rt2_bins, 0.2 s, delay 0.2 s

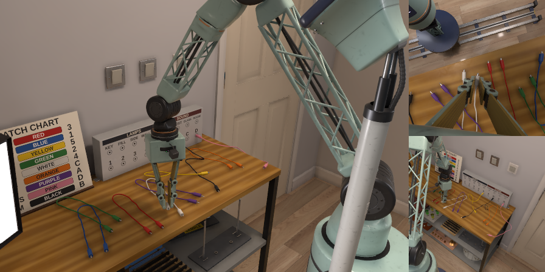R 583 274 60, -10 5 -99, 44 90 0, 12. Camera -284 1011 849, 62 -66 -43, -71 -70 4

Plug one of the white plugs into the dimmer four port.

0 152 108 131 129 127 54 254
